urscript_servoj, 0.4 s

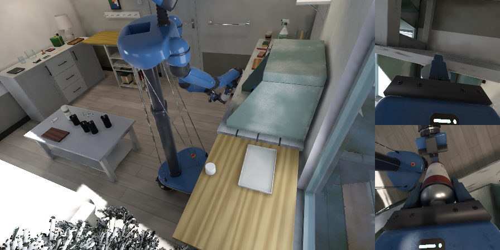R joints -40 43 43 22 -88 84, 476 220 960, -26 26 -93, 71 70 0, 68. L joints 39 -1 60 73 -76 -117, 446 245 828, 64 -68 -36, 73 69 -1, 0. Torso joints 801. Base. Camera 65 -1308 1993, 0 75 -66, 99 -11 -12
servoj([-0.6943, 0.7516, 0.7546, 0.3765, -1.5408, 1.4724]) # right
rq_move(71) # right
servoj([0.6799, -0.0157, 1.0559, 1.2801, -1.3233, -2.0402]) # left
rq_move(255) # left
set_torso([0.801])
set_base([0.000, 0.000, 0.0000])

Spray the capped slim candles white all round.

servoj([-0.7074, 0.7486, 0.6883, 0.3779, -1.4624, 1.4610]) # right
rq_move(77) # right
servoj([0.6773, -0.0236, 1.0880, 1.2993, -1.3390, -2.0303]) # left
